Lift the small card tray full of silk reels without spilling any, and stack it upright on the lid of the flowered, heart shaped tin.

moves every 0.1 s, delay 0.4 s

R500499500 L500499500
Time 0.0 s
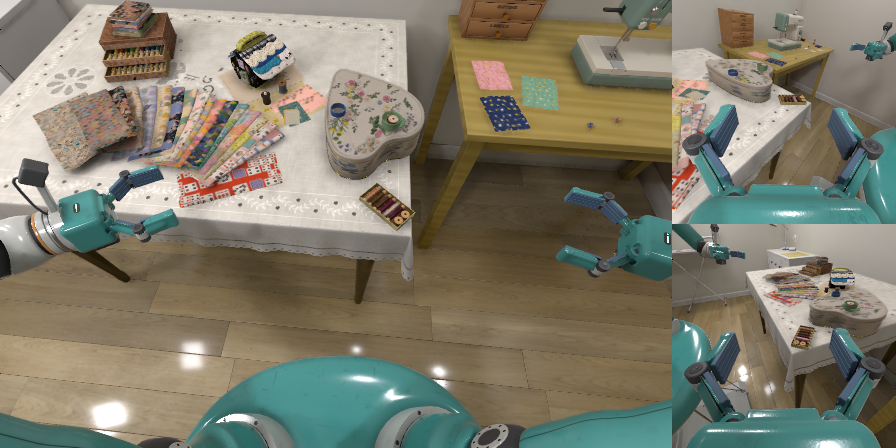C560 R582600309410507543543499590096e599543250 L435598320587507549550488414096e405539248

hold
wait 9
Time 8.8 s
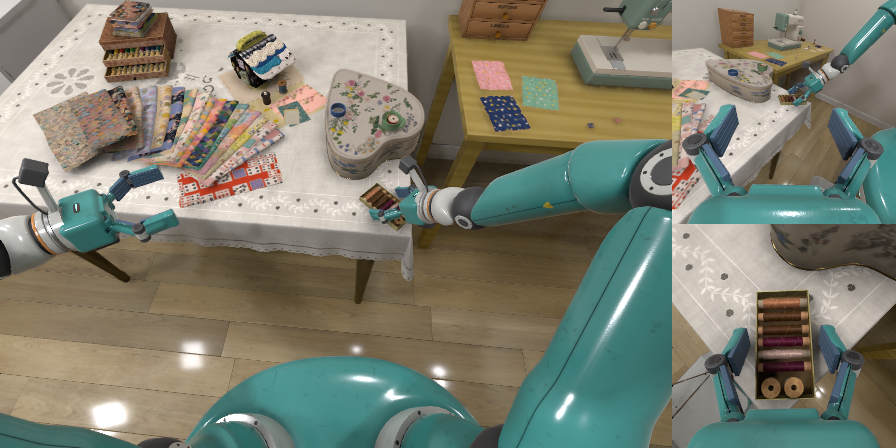C560 R528653353451570552573500569065e575551288 L435598320587507549550488414096e405539248

R500498500500500500495
hold
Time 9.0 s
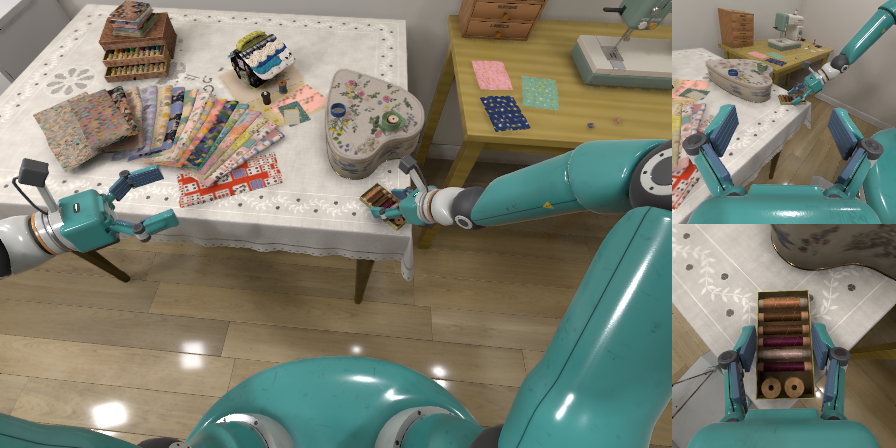C560 R528653353451570552573500569060e575551288 L435598320587507549550488414096e405539248

R500497500
R500491500
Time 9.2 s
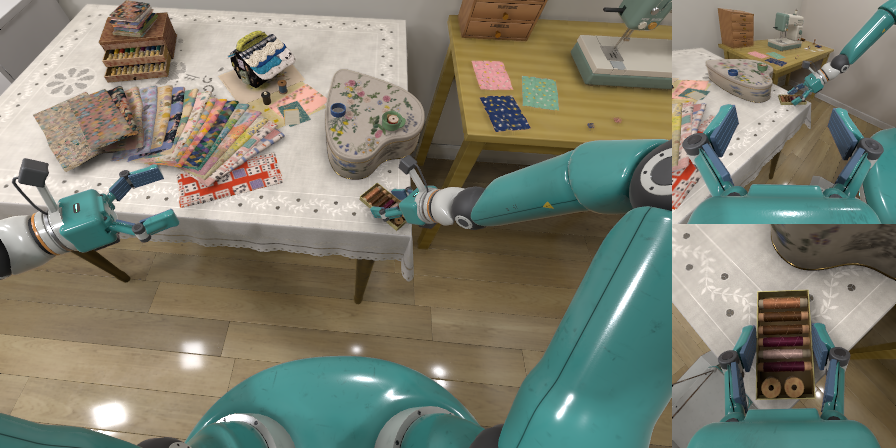C560 R528653353451570552573500569060e575551288 L435598320587507549550488414096e405539248

R500482500
R499471501
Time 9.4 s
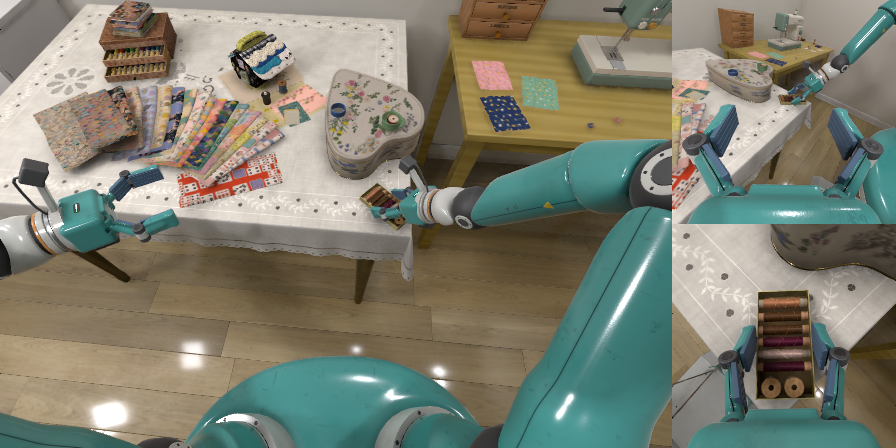C560 R528653353451570552573500569060e575551288 L435598320587507549550488414096e405539248

R499463502
R499459504
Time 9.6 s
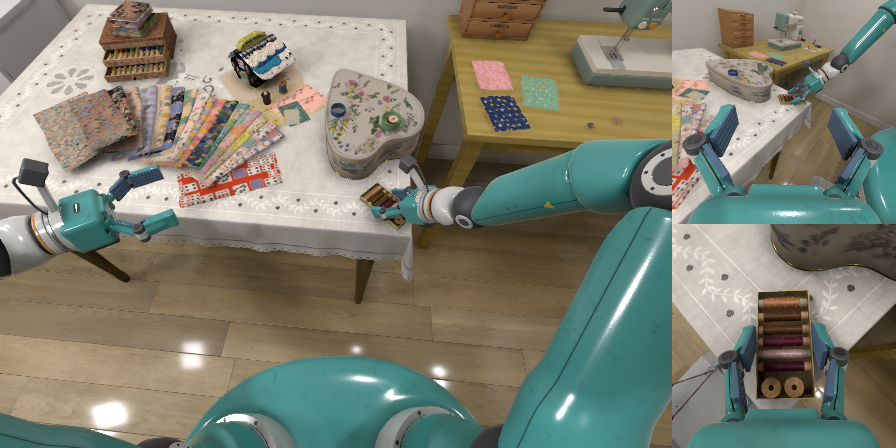C560 R528651353451570552573500569059e575551287 L435598320587507549550488414096e405539248

R499462506
R499472505
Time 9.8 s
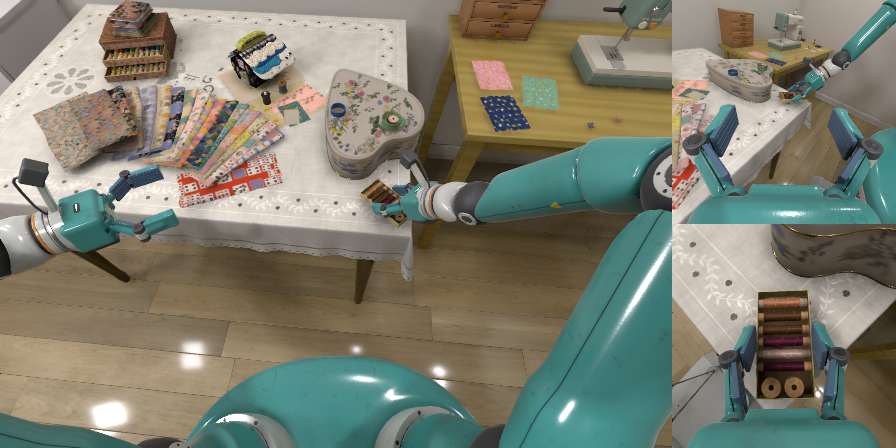C560 R528646353451570552573500569059e574547283 L435598320587507549550488414096e405539248

R500482504
R500491502
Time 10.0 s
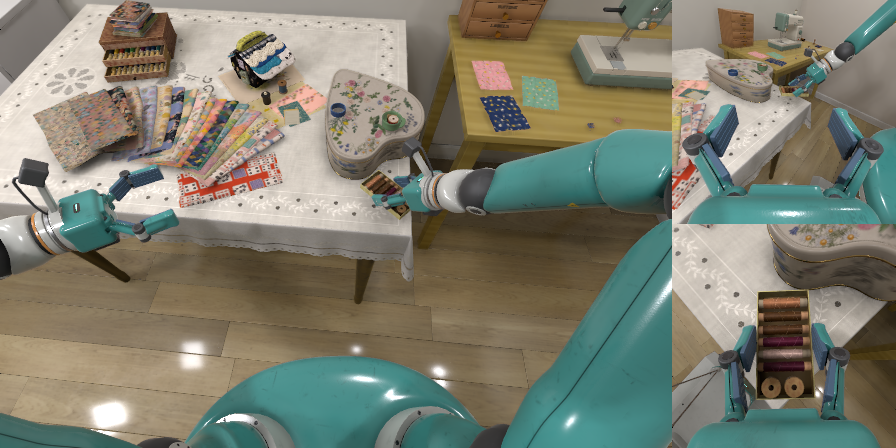C560 R528637354451570552573499569059e574543279 L435598320587507549550488414096e405540248

hold
hold
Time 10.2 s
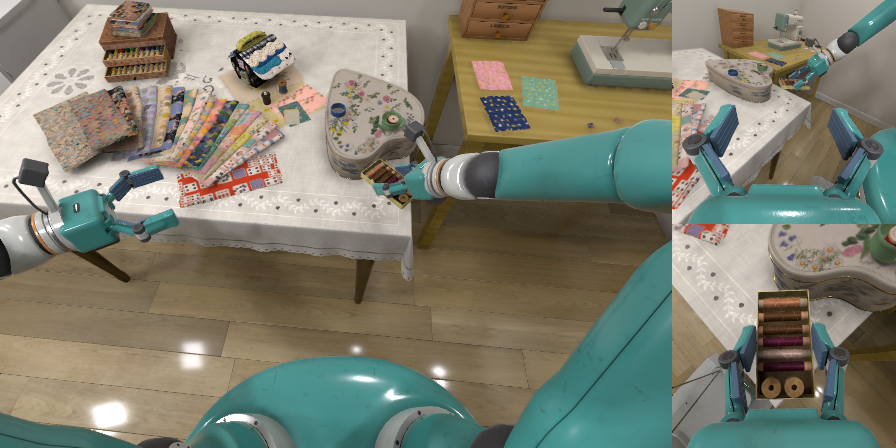C560 R527631355451570552573499569059e573541276 L435598320587507549550488414096e405540248

hold
hold
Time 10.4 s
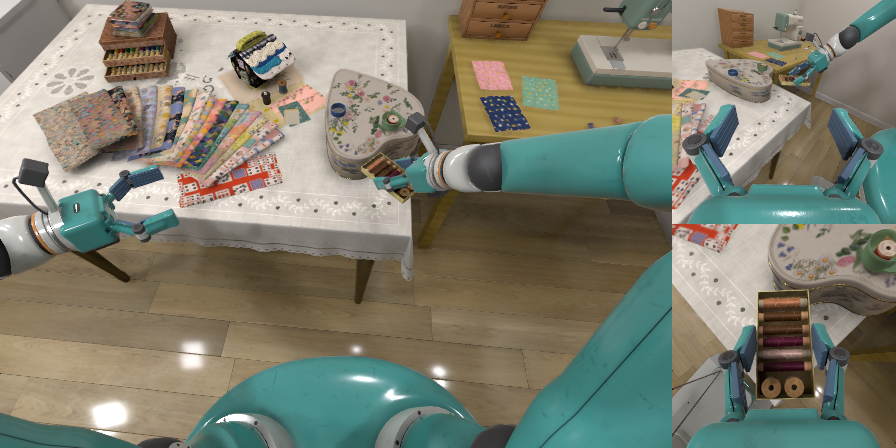C560 R528629356451570552573500569059e573540275 L436598320587507549550488414096e405539248

hold
R500498499
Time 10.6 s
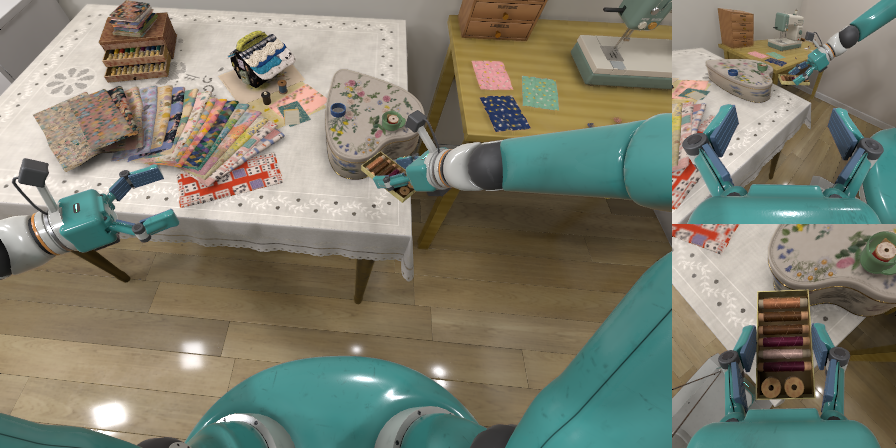C560 R527629356451570552573500569059e573540275 L435598320587507549550488414096e405539248

hold
hold
